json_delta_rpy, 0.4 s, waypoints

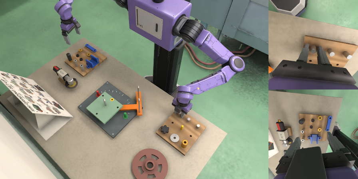R 432 -360 1021, 0 0 -100, -97 -26 0, 94. L 355 419 854, 0 0 -100, -1 100 0, 32. Base. Camera 939 661 1965, -40 -40 -82, -67 74 -4

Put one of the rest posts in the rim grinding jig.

{"right": {"position": {"x": 0.1, "y": 0.0, "z": 0.0}}, "left": {"position": {"x": 0.1, "y": 0.0, "z": -0.1}, "grip": 0.00}, "base": {"forward": 0.1, "left": 0.0, "turn_left": 0.0}}
